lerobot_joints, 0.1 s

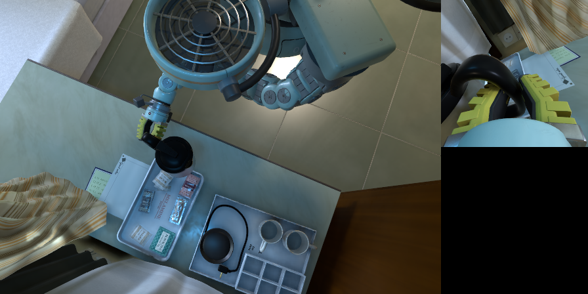R joints 84 13 28 11 113 -26 120, 186 -502 161, 69 -68 -27, -73 -61 -32, 13. Torso joints 539. Camera 468 -370 1074, -19 8 -98, 37 93 0
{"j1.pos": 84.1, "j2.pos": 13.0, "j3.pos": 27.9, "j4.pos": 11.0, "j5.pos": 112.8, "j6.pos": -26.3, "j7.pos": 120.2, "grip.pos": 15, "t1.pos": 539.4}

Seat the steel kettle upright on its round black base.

{"j1.pos": 80.5, "j2.pos": 12.1, "j3.pos": 27.5, "j4.pos": 12.6, "j5.pos": 113.3, "j6.pos": -25.1, "j7.pos": 124.9, "grip.pos": 11, "t1.pos": 539.7}
